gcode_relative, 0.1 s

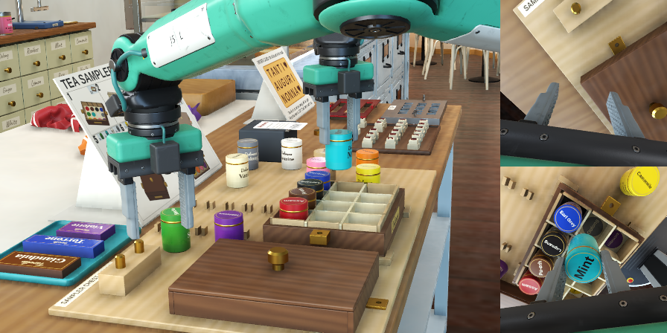R 493 -56 160, 0 0 -100, -74 -67 0, 43. L 641 349 129, 0 -1 -100, -70 -71 1, 63. Base. Camera 231 1196 451, 31 -92 -26, -95 -31 -3

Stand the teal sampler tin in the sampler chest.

T1 G91 G1 X-2.3 Y21.2 Z-1.2 A0.1 B0.1 C0.9 S35.3
